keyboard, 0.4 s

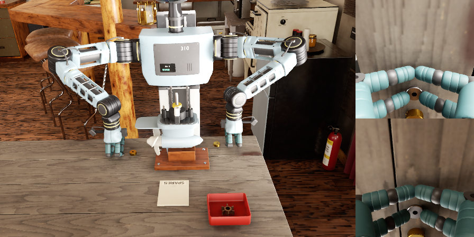R -272 719 1034, 0 100 0, 2 0 100, 0, tips 18 -6 108, 19 7 108, -19 14 109, -19 -14 109. L 194 720 1076, 0 100 0, -2 0 -100, 0, tips 19 7 108, 19 -7 108, -19 -14 108, -19 13 108. Base. Camera 714, -2 48 88, 100 4 0

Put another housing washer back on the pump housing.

R> r23 thumb 0 -1 1 ring 0 -2 1 L> r22 thumb 0 -1 0 index 0 1 0 middle 0 1 0 ring 0 -1 -1
